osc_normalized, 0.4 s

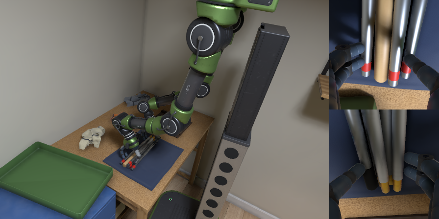R 346 -53 35, 1 -1 -100, 99 -13 1, 55, tips 0 -37 145, 12 36 146, -12 36 147. L 376 148 37, 1 0 -100, -99 14 -1, 57, tips 0 38 145, 12 -36 147, -12 -36 147. Base. Camera -34 956 939, 25 -81 -52, -92 -37 13

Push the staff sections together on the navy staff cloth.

[0.000, 0.000, 0.000, 0.000, 0.000, 0.000, -0.27, 0.000, -0.105, 0.004, 0.000, 0.093, -0.001, 0.000, 0.079, 0.000, 0.000, 0.000, 0.000, 0.000, 0.000, 0.000, -0.32, 0.000, 0.111, -0.004, 0.000, -0.100, 0.000, 0.000, -0.094, 0.000, 0.000, 0.000, 0.000]
